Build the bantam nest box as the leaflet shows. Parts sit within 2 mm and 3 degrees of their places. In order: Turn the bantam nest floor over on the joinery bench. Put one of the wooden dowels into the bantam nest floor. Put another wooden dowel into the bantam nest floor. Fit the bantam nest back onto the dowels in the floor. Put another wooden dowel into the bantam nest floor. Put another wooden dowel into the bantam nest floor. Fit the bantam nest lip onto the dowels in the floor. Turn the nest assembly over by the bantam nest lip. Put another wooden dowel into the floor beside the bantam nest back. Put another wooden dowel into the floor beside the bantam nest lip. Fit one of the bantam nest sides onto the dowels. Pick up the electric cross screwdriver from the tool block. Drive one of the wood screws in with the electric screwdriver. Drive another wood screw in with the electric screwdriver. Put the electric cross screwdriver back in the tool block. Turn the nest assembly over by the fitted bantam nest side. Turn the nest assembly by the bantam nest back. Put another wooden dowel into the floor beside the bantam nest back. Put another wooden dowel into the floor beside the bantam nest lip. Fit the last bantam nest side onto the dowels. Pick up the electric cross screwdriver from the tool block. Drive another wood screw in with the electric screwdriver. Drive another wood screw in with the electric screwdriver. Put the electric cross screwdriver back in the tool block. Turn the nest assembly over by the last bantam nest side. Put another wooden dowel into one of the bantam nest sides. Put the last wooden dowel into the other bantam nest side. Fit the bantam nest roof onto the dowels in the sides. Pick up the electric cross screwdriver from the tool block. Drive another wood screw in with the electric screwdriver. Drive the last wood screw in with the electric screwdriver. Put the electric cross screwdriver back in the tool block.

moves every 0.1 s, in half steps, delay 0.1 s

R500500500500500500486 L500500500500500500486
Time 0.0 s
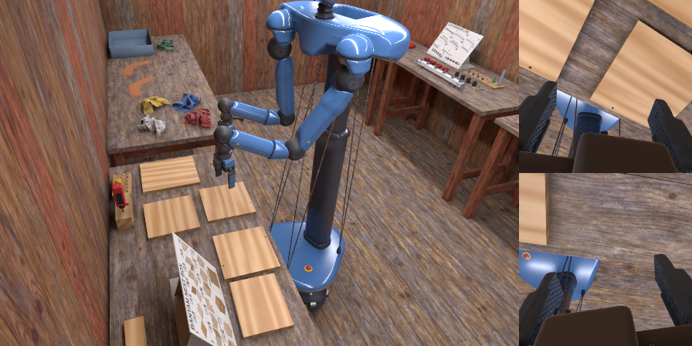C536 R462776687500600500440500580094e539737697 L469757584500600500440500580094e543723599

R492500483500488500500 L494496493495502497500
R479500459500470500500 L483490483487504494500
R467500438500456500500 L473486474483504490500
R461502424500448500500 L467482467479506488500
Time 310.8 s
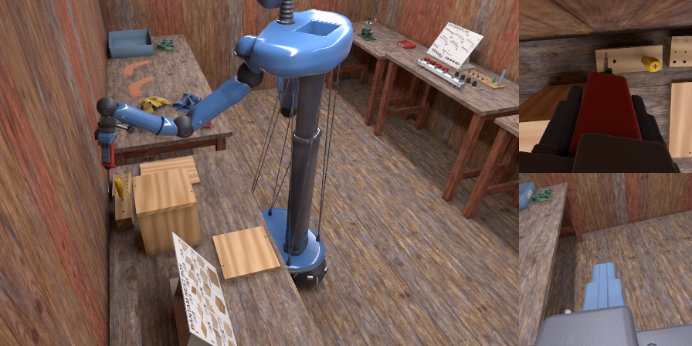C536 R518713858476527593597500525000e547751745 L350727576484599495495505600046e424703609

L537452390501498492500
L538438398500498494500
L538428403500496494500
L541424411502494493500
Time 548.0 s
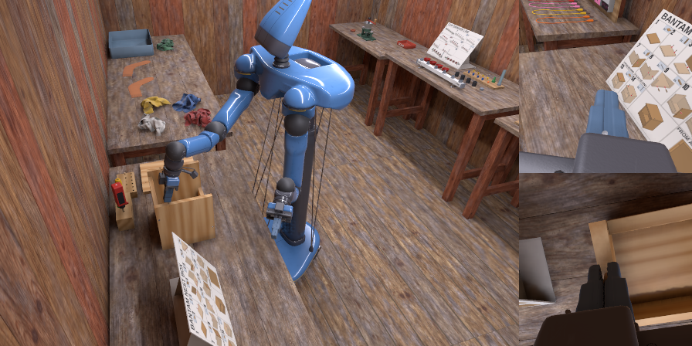C536 R412756550475596491466500594006e456720627 L520755500478527406403500523000e545792614

R498506499503500499510
R498504499502500501508
R498504499500500500500
hold
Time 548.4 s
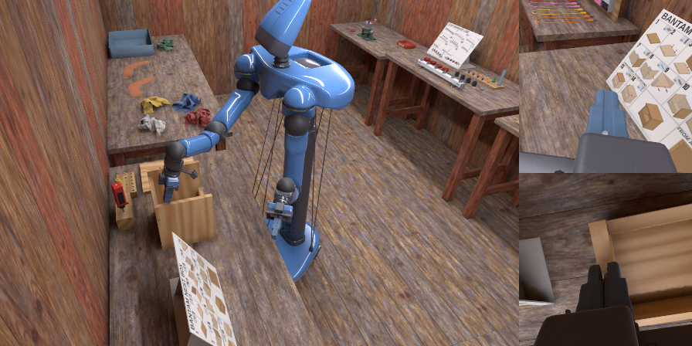C536 R412756550475597491466500594016e456720626 L520755500478527406403500523000e545792614

R500498500
R504486501
R506476502
R504480501
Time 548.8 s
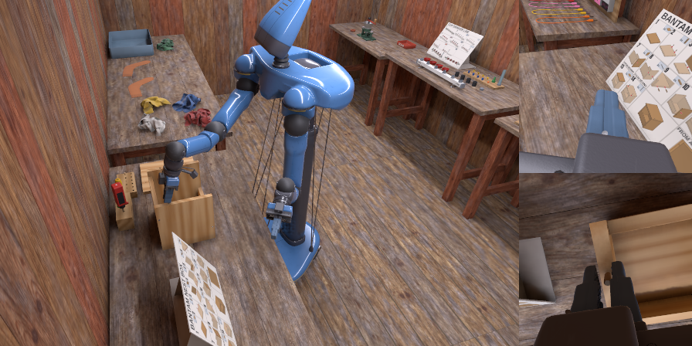C536 R412755550476597491466500594014e456720626 L519755500478527406403500523000e545792614

R502490501
hold
R500498500
R499498502500500500486
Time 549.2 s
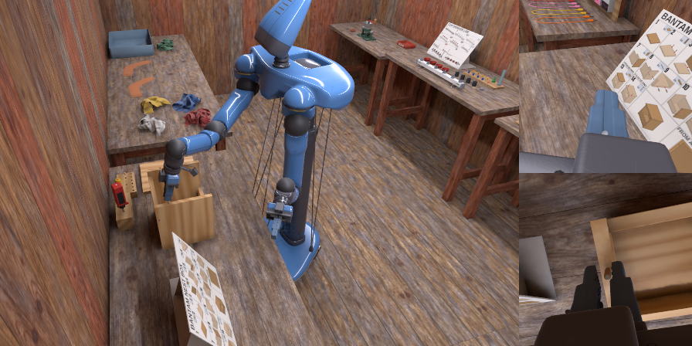C536 R413753550476597491466500594014e456719626 L520755500478527406403500523000e545792614

hold
hold
R500500500
hold
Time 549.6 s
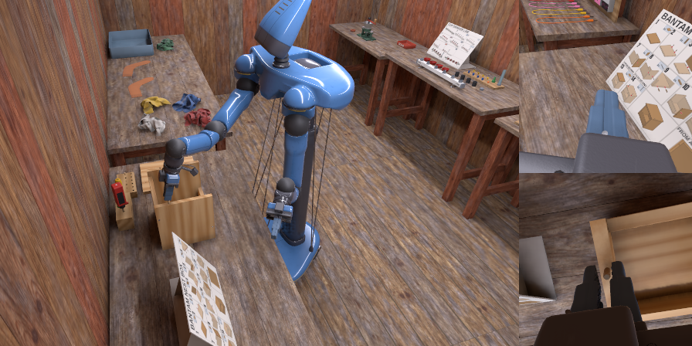C536 R413753550476597491466500594000e456719626 L520755500478527406403500523000e545792614

hold
R500502500
R500514500
R502528501
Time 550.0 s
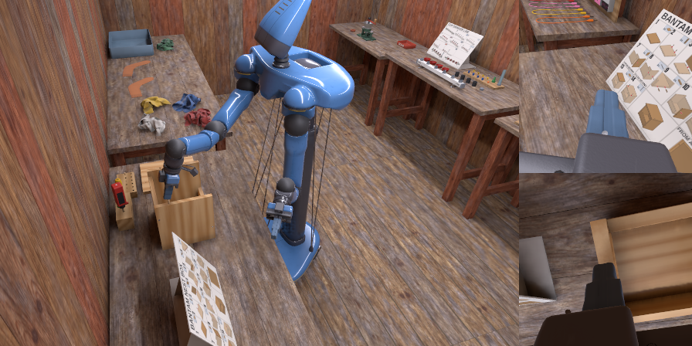C536 R413754550476597491466500594000e456719626 L520755500478527406403500523000e545792614

R502534501
R500548500
R500554500
R500560500
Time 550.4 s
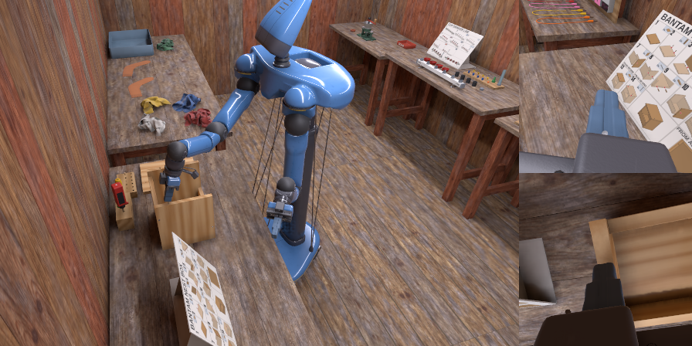C536 R413756550474596489466501594000e456722627 L520755501478526406403500523000e545792614

R499566502
R499566502
R499564502
hold
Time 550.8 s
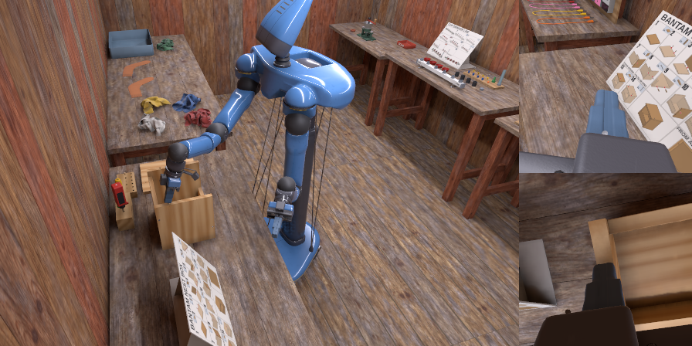C536 R413758550473596488466502594000e456723627 L520755501478526406403500523000e545792614

hold
R500538500
R499512502506500494520
R497490503
R491470507
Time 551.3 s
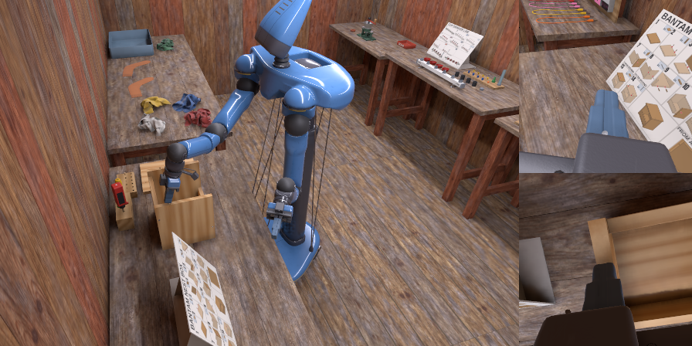C536 R412757550476597491466500594000e456722627 L519756500478527406403500523000e545793614

R478466522501500498500
R461480537501500496500
R442502550504500495500
R427520557506500494500
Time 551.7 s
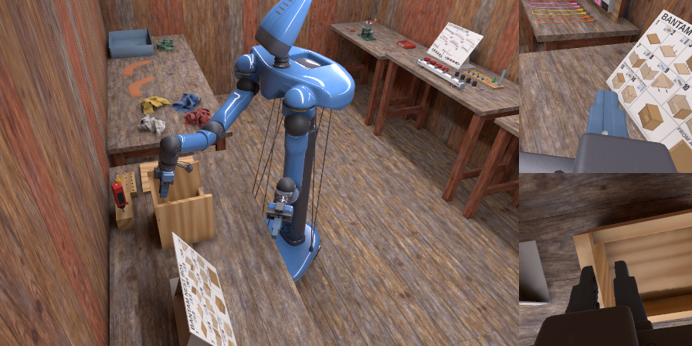C536 R404753557478597492466500594020e450722629 L520755500478527406403500523000e545792614

R418532564506502494500
R415536572506502496500
R415540578503500497500
R415542578503500497500
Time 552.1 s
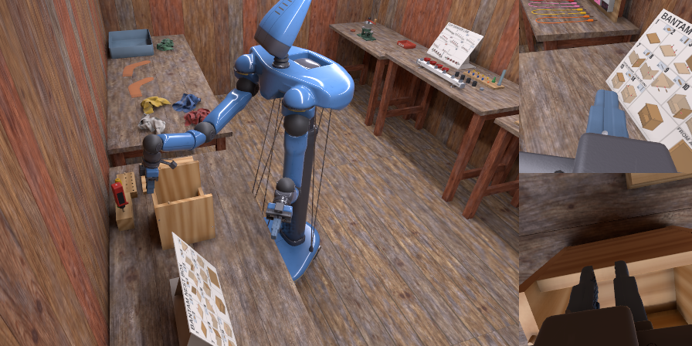C536 R385761573482598496467497594020e439727637 L519755500478527406403500523000e545792614

R417544579
R418544582501502498500
R422546583
R424546584
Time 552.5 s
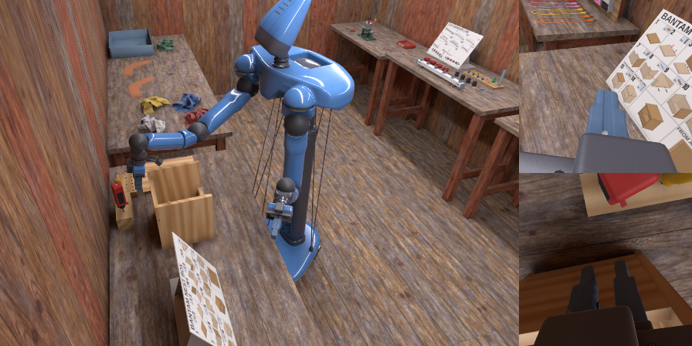C536 R367771591484599498468497595020e430734648 L519755500478527406403500523000e545792614

R427546587
R430544590
R432544593497500501500
R435544594
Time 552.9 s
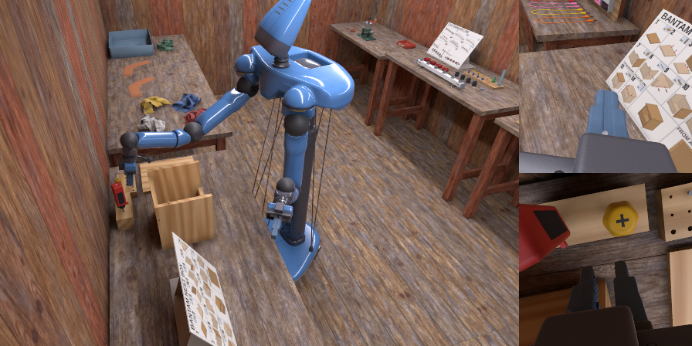C536 R353780608484599497468497595020e425738656 L520755500478527406403500523000e545792614

R440542598
R444542599497500501500
R448542600497498503500
R449540603
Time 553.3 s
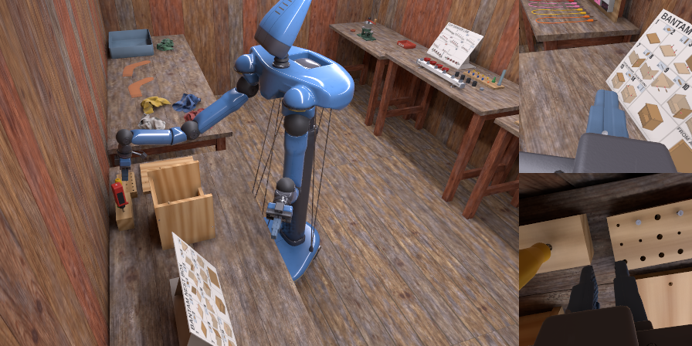C536 R340790630483598495467499595020e419744669 L519755500478527406403500523000e545792614

R452538602499500504500
R455536597496500505500
R463532587495500507500
R470528572498500506500
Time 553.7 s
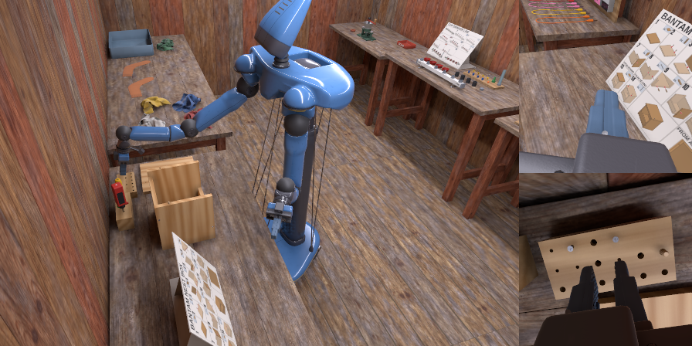C536 R328799654479598492467500594020e416749684 L519755500478527406403500523000e545792614

R478520558499500504500
R484514545499500504500
R487514536501500504500
R489510530501500504500
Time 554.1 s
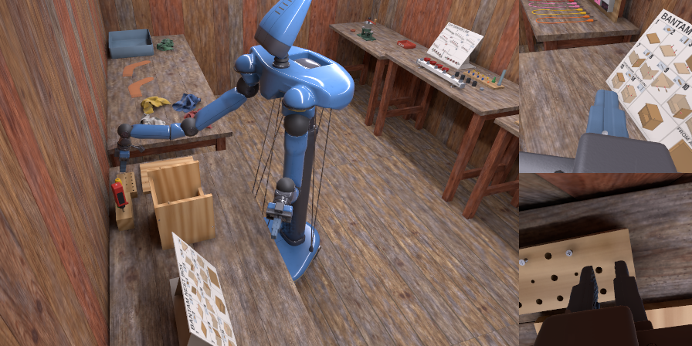C536 R324803665476597492467500594020e415750690 L520755500478527406403500523000e545792614

R494504517
hold
hold
hold
R500518500
